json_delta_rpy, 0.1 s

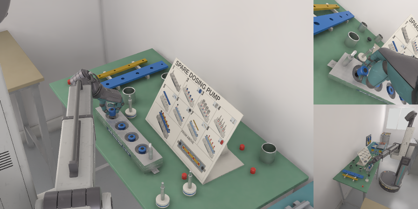R 418 626 70, 1 0 -100, 100 -4 1, 23, tips 15 26 122, 23 65 123, 6 63 123, -8 29 64, -17 31 56. Base. Camera -100 -688 1220, 38 68 -63, 87 -49 -1

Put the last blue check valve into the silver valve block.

{"arm": {"position": {"x": 0.0, "y": 0.3, "z": -3.4}, "rotation": {"roll": 0.1, "pitch": -0.1, "yaw": 0.0}, "grip": 0.08, "thumb": {"thumb_x": 0.5, "thumb_y": 2.5, "thumb_z": -0.5}, "index": {"index_x": 0.3, "index_y": -1.2, "index_z": -0.2}, "middle": {"middle_x": 0.0, "middle_y": -1.4, "middle_z": -0.5}}}
